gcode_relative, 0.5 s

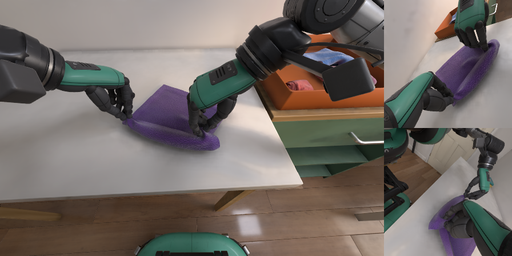R 418 -34 852, 0 -1 -100, -6 100 -1, 0, tips 16 50 122, 24 64 126, 4 45 122, -13 49 122, -27 52 110. L 461 156 849, 0 -1 -100, -78 62 -1, 0, tips 15 -41 125, 20 -51 126, 4 -52 125, -13 -47 121, -28 -49 109. Base. Head 0 32. Camera 245 0 1086, 59 0 -80, 0 -100 0

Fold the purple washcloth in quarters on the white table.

T1 G91 G1 X-2.3 Y0.2 Z-3.3 A0.0 B0.0 C0.4 S0.0
T2 G91 G1 X-10.5 Y4.4 Z-13.3 A-0.3 B0.4 C-1.6 S0.0
